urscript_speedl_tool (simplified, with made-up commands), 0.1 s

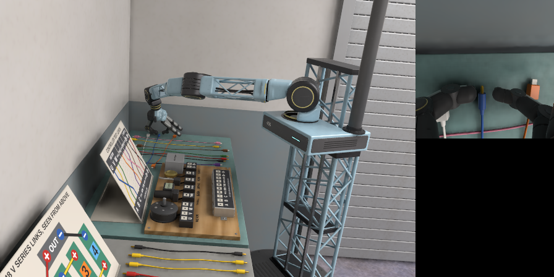R -225 779 2301, 15 95 26, 99 -13 -8, 23, tips 0 -25 158, 30 123 158, 0 22 160, -30 123 159. Base. Camera 1612, 3 32 95, 100 -8 0

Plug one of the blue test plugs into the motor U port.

speedl(in_tool([-0.006, -0.006, 0.023, 0.08, 0.01, 0.02]), a=5)
rq_move(217)
set_thumb([0.000, 0.000, 0.000])
set_index([0.000, 0.000, 0.000])
set_middle([0.000, 0.000, 0.000])
set_ring([0.000, 0.000, 0.000])
set_base([0.000, 0.000, 0.00])
